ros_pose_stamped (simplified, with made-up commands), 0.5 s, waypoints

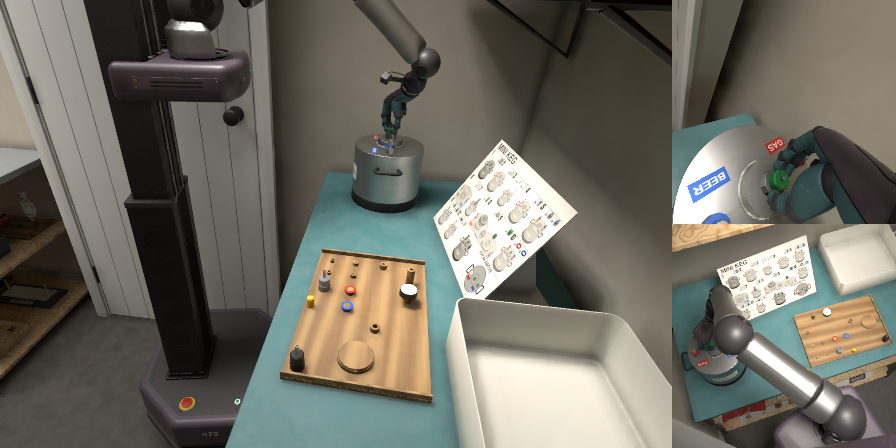R 566 203 1023, 0 0 -100, -31 95 0, 22, tips 15 24 125, 24 62 126, 7 62 125, -10 40 66, -21 39 59. Base. Camera 285 -992 1394, 9 85 -51, 100 -8 4
pose: {position: {x: 0.5662, y: 0.2031, z: 1.0231}, orientation: {x: 0.155, y: -0.988, z: 0.002, w: 0.001}}
gripper: {position: 0.0225}
thumb: {thumb_x: 0.0151, thumb_y: 0.0245, thumb_z: 0.1245}
index: {index_x: 0.0238, index_y: 0.0618, index_z: 0.1257}
middle: {middle_x: 0.0065, middle_y: 0.0621, middle_z: 0.1255}
ring: {ring_x: -0.0099, ring_y: 0.0402, ring_z: 0.0659}
little: {little_x: -0.0211, little_y: 0.0387, little_z: 0.0594}
base: {forward: 0.0000, left: 0.0000, turn_left: 0.000}

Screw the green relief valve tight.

pose: {position: {x: 0.5668, y: 0.2025, z: 1.0229}, orientation: {x: 0.143, y: -0.990, z: 0.003, w: 0.002}}
gripper: {position: 0.0023}
thumb: {thumb_x: 0.0170, thumb_y: 0.0462, thumb_z: 0.1182}
index: {index_x: 0.0225, index_y: 0.0520, index_z: 0.1214}
middle: {middle_x: 0.0054, middle_y: 0.0523, middle_z: 0.1205}
ring: {ring_x: -0.0099, ring_y: 0.0402, ring_z: 0.0618}
little: {little_x: -0.0203, little_y: 0.0392, little_z: 0.0553}
base: {forward: 0.0001, left: -0.0001, turn_left: 0.000}
